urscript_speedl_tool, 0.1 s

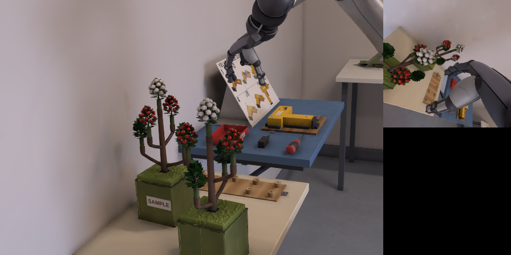R 108 233 1039, 15 98 16, -72 0 69, 70, tips 13 -2 105, 20 81 106, 6 81 106, -8 34 55. Base. Camera 705, -2 31 95, 100 6 0

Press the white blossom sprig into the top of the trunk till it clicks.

halt
